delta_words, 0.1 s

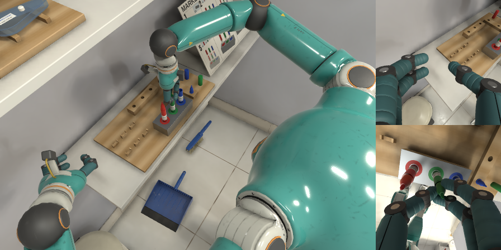R -64 655 576, 2 99 12, 22 -12 97, 0, tips 0 -9 145, 12 12 147, -12 -2 143. L -286 567 295, -21 57 79, 97 2 24, 29, tips 0 24 145, 12 -23 146, -12 -22 146. Base. Camera 790, -1 82 57, 100 2 0

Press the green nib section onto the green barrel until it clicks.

R down 5t500518491i500474487m500491495 L open 1t500500500i500499500m500500500
